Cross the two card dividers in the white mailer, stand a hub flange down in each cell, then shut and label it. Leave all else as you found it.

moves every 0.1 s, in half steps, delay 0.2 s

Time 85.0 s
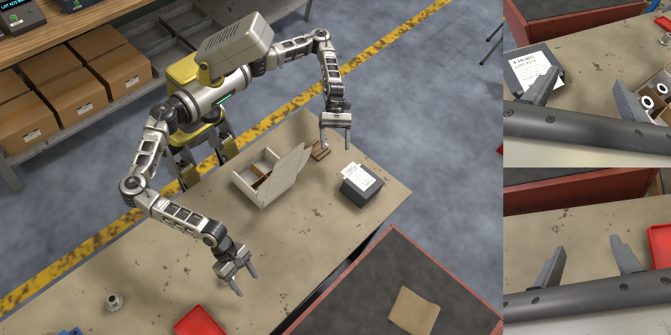C555 R529824368550576458436500423063e441789430 L606810495502546411400500498078e598787616

hold
hold
hold
R501500503
hold
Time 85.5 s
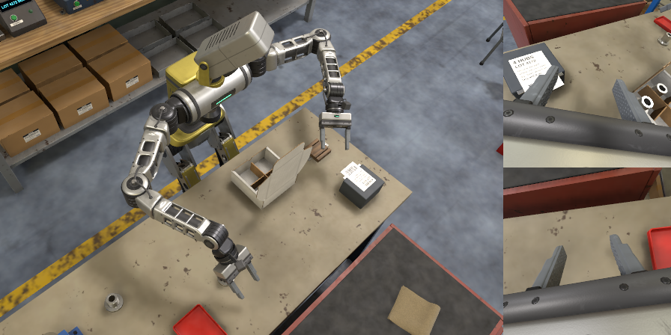C555 R529824368551575458436500423063e441789430 L606810495502546411400500498078e598787616

hold
hold
B495500500
B483500500
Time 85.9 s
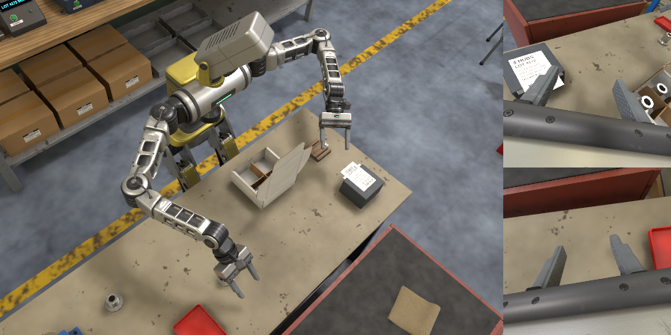C555 R529824368551575458436500423063e441789430 L606810495502546411400500498078e598787616

B468500500
B455500500
R499496502 B448500500
B449500499
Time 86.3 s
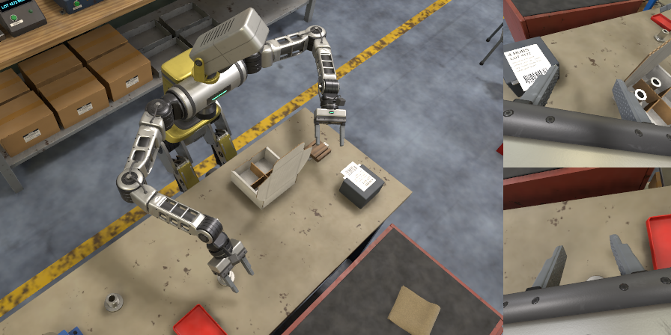C555 R523824375551575458436500423063e436789434 L600810501501546411400500499078e593787620

B458500499
B472500500
hold
hold
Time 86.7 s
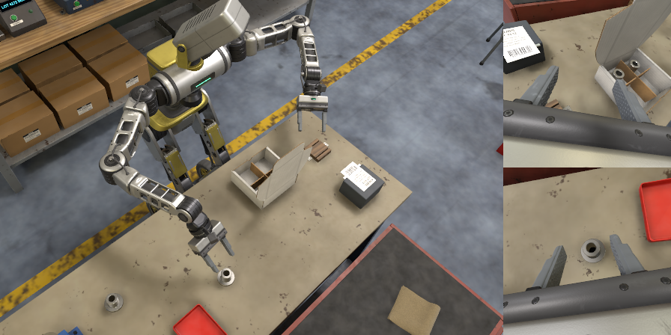C555 R508823389551575458436500423063e421789449 L585809515501546411400501499078e579787635

hold
hold
hold
hold
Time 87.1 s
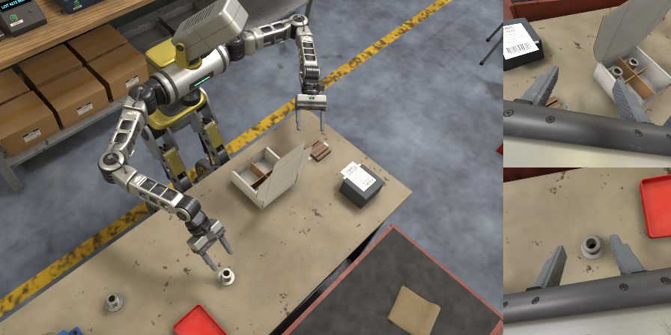C555 R508824389551575458436500423063e420789451 L585810516501546411400500499078e577787637

R500502500
R500512500
R498524499
R498534499
R498538499
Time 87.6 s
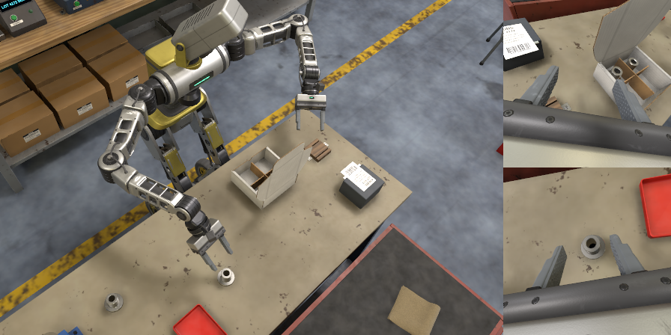C555 R508825390551575458436500423063e420790451 L585810516501546411400500499078e577787637

R503544495
R511548490
R517548487
R518544485
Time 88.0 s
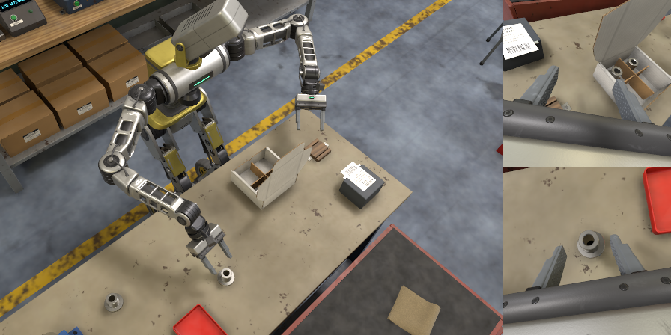C555 R508834389550575458436500423063e421793451 L585810516501546411400500499078e577787637

R515536486
R512526491
R508512495
hold
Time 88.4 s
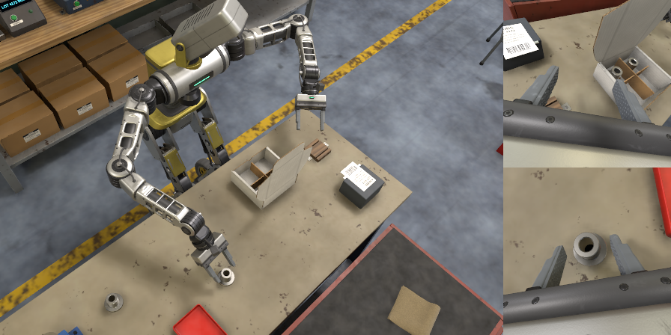C555 R512843386551575458436500423063e426796450 L585810516501546411400500499078e577787637

hold
R500500500500500500460
R500500500500500500460
R500500500500500500460
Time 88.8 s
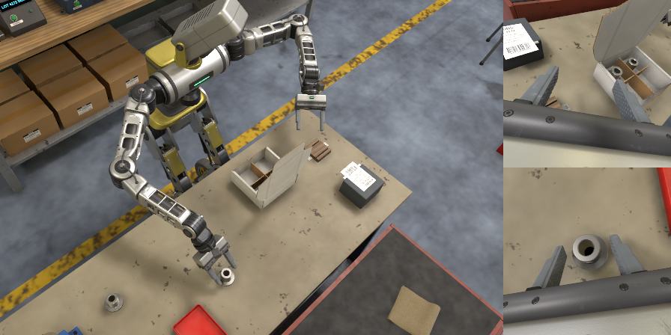C555 R513844385551575458436500423063e426796450 L585810516501546411400500499078e577787637

R500500500500500500466
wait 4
R501500498
hold
hold
R501500498
hold
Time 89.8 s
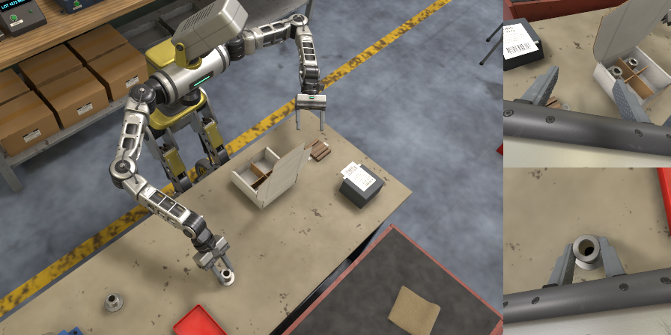C555 R513844385551575458436500423035e427796450 L585810516501546411400500499078e577787637

R500496500
R500476500
R501448503
R501422517
R498412538498502499500
R500418563
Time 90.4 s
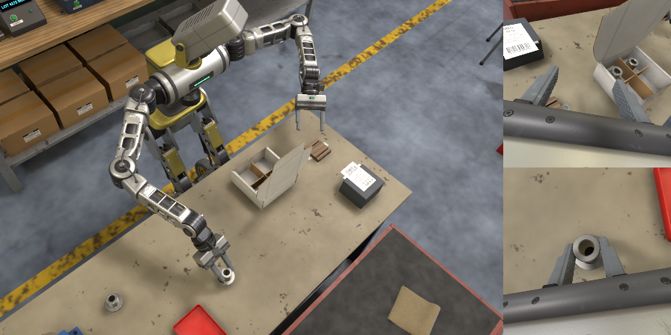C555 R513837386550576458436500423035e426793450 L585810516501546411400500499078e577787637

R505432585500504500500
R511446598e476474504
R517454604501504498500e486474503
R519464607
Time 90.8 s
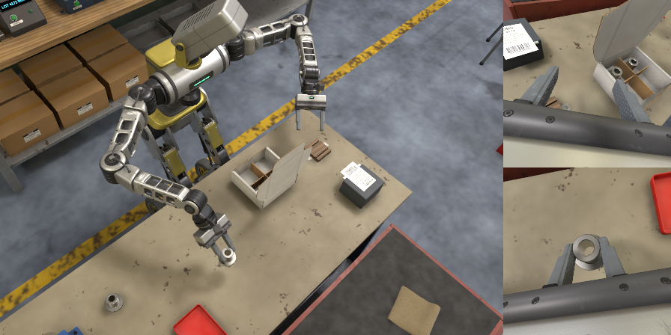C555 R513822400549575457434500425035e419787451 L585810516501546411400500499078e577787637

R524470608500504500500
R526472609
R527476610500502500500
R530482609500502500500
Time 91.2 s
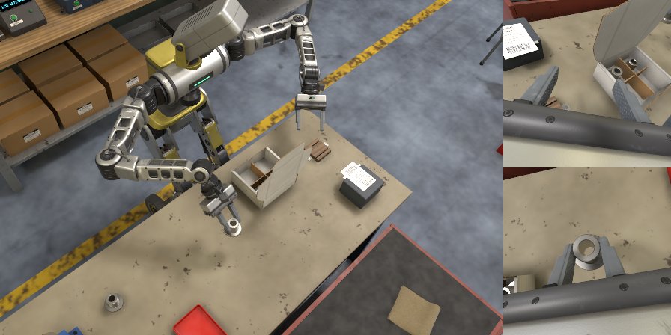C555 R518814422548575455432500426035e421783451 L585810516501546411400500499078e577787637

R533486608500504500500
R533490608e564476501
R534492609501502498500e570474505
R535496608501504498500e579480508
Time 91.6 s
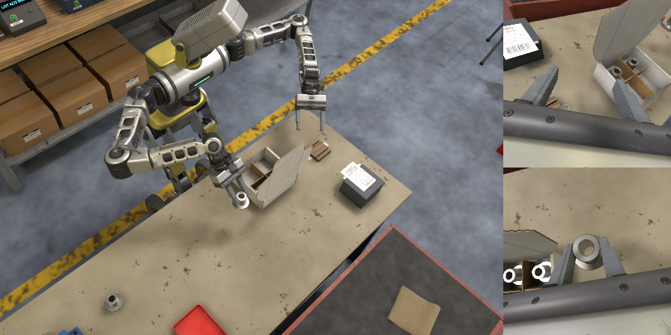C555 R523811442547575454431499428035e428781451 L585810516501546411400500499078e577787637

R537500606e588482516
R538506604500502500500e593482523
R539510603500502500500e598486531
R542518600500504500500e601492538
